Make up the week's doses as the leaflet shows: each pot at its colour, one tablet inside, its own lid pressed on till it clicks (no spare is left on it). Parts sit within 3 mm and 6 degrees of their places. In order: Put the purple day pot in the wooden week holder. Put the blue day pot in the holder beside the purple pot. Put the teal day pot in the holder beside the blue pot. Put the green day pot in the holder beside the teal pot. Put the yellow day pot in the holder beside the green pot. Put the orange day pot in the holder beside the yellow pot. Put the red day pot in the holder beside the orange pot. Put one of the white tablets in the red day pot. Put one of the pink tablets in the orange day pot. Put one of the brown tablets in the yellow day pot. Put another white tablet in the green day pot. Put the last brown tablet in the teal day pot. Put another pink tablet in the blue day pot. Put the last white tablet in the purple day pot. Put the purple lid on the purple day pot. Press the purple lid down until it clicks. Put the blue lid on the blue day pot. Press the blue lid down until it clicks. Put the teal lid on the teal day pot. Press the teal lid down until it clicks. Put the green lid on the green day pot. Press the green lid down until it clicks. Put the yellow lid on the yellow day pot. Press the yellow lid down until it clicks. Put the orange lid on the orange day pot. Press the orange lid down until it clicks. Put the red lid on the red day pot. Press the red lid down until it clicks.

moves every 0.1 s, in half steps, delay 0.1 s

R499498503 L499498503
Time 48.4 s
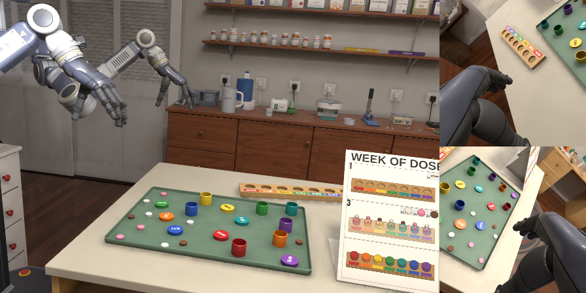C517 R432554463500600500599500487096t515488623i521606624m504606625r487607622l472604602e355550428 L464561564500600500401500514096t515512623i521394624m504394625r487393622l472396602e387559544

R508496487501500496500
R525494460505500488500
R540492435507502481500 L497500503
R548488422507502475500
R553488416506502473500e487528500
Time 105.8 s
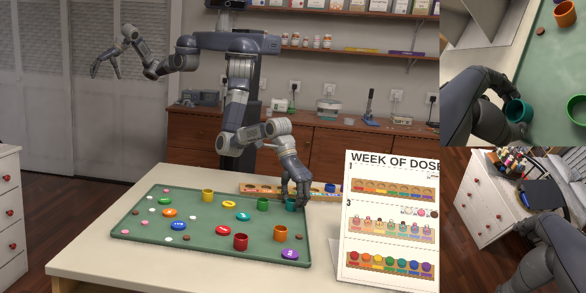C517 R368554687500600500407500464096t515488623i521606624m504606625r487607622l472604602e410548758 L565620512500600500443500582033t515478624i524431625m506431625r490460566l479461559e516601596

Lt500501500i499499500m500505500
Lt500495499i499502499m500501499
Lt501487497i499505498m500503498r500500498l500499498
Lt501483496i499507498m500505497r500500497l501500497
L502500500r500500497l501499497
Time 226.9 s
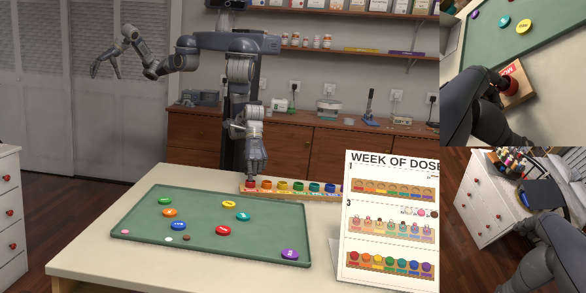C517 R368554687500600500407500464096t515488623i521606624m504606625r487607622l472604602e410548757 L534620557500600504491496600060t515504625i515402626m506456574r490460566l478461559e527598652

L503504496
L502502498
L502488500i501501500
L502470500
L502462498
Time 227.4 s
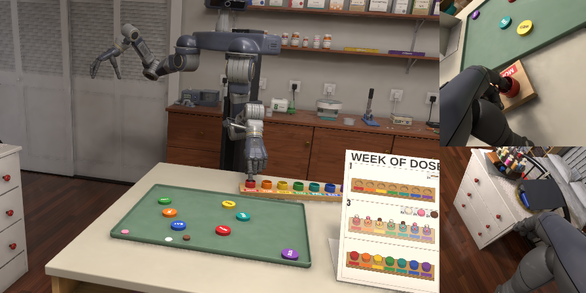C517 R368554687500600500407500464096t515488623i521606624m504606625r487607622l472604602e410548757 L534617557500600505491495600059t515504625i515404626m506456574r490460566l478461559e527599649

L502464498i500499500
L502478500
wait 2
L502500500
hold
Lt500501500i501499500m500500505
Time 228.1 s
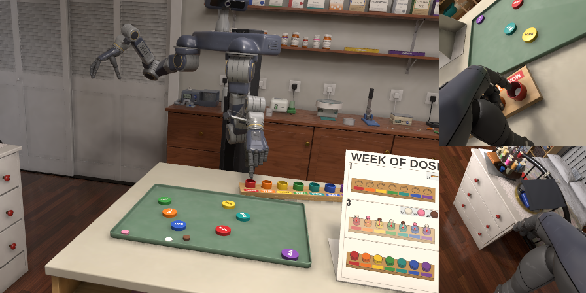C517 R368554687500600500407500464096t515488623i521606624m504606625r487607622l472604602e410548757 L534612557500600505491495599060t515504625i515402626m506456574r490460566l478461559e525601644

Lt500503500i503496500m499495523
Lt500506499i506494499m498472544
Lt501506499i507494499m499446543
Lt501505499m499447524
Lm503469504
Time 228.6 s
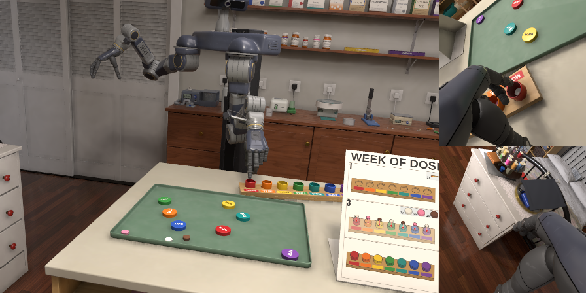C517 R368554687500600500407500464096t515488623i521606624m504606625r487607622l472604602e410548757 L534612557500600505492495599094t515511623i523396625m504407626r490460566l478461559e525601644

Lm502486499
hold
hold
hold
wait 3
L505494472t499487502i500508501m500508500
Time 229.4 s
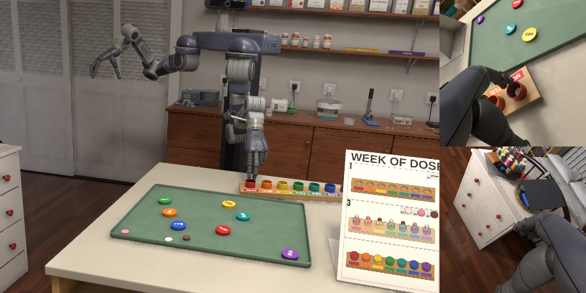C517 R368554687500600500407500464096t515488623i521606624m504606625r487607622l472604602e410548757 L534612557500600505491495599096t516512623i524395625m506394625r490460566l478461559e525601644

L511488441t499483502i500512501m500512500
L516490416500498500500t500486501i500510500m500512500
L517496401500496500500t500497499i500505498m500510500
L517500397498496500500t500498499i500500499m500505500
L519500398498496500500t500499500m500501500
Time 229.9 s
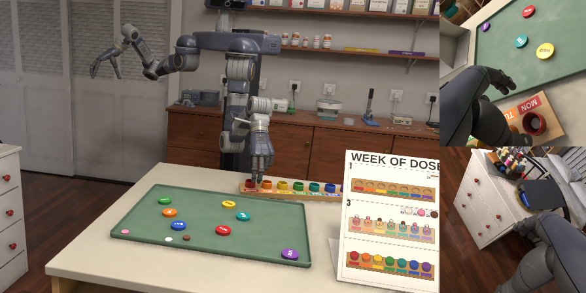C517 R368554686500600500407500464096t515488623i521606624m504606625r487607622l472604602e410548757 L537610534499600505490495599072t515496624i523408625m506410625r490460566l478461559e518605615

L519498398498496500500t500493500i500502500m500502500r500500499l501499499
L517498397498496500500t500499500i500503500r499500500l501500500
L517500397498496500500t500497500i500502500
L519500398498494500500t500503500i500502500r500500501
L519498398t500502500
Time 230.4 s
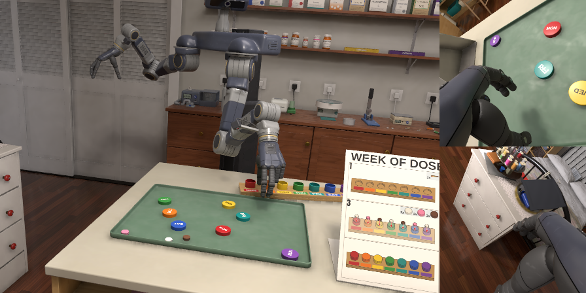C517 R368554687500600500407500464096t515488623i521606624m504606625r487607622l472604602e410548758 L541610506498600505486495599066t515493624i523411625m506412625r490460566l479461559e513598588

L519498398496496497500
L519500398496494497500
L517500397
L517500397498496500500
L519502398498494500500
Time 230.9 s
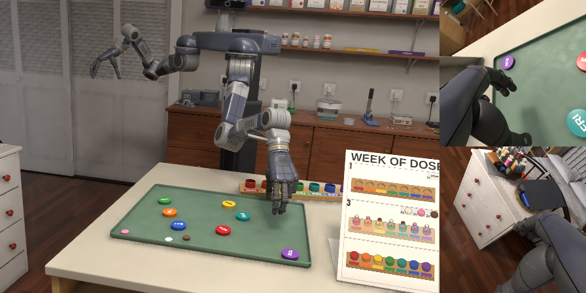C517 R368554687500600500407500464096t515488623i521606624m504606625r487607622l472604602e410548758 L546610478499600505483495598068t515494624i523412625m506412625r490460566l479461560e516584567

L519506400496494499500
L518510408
L513522429496496499500
L509534453
L506528479
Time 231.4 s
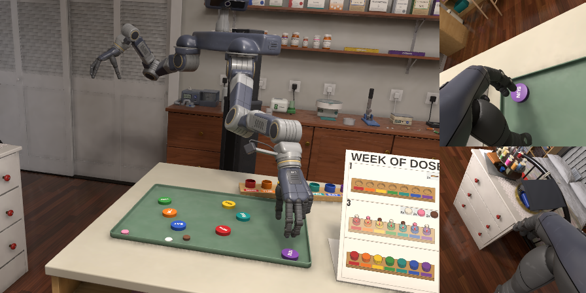C517 R368554686500600500407500464096t515488623i521606624m504606625r487607622l472604602e410548758 L549615456499600504479495598068t515494624i523412625m506412625r490460566l479461560e525567554

hold
hold
hold
hold
hold
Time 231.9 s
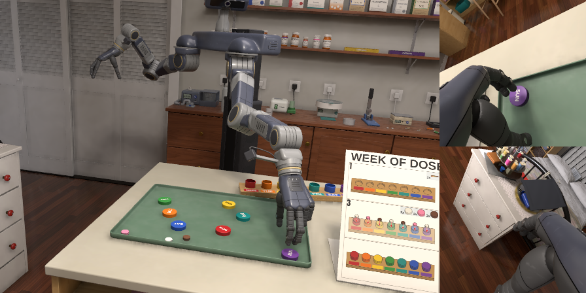C517 R368554686500600500407500464096t515488623i521606624m504606625r487607622l472604602e410548758 L549616455499600503479497598068t515494624i523412625m506412625r490460566l479461560e525567553

hold
L499498504
hold
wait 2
L502512502
L504524503
